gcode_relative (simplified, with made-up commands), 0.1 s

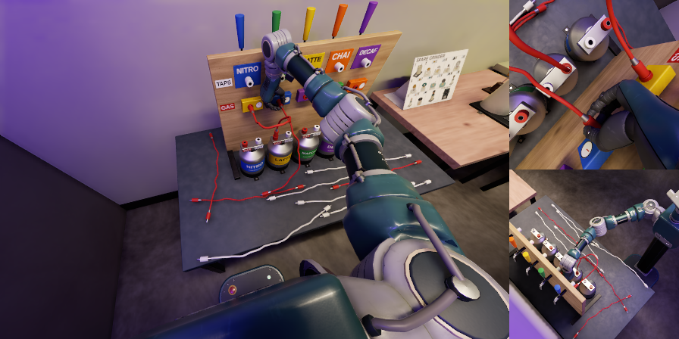R 678 -296 290, 15 -63 -76, -2 77 -64, 11, tips 16 36 124, 21 62 126, 1 61 125, -10 43 56, -22 42 51. Base. Head -16 56. Camera 116 -22 720, 54 -15 -83, -28 -96 0

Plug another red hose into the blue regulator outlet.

G91 G1 X-2.3 Y0.1 Z-1.9 A0.0 B0.0 C0.0 S0.4
M100 (base) 0.6 -0.1 0.0
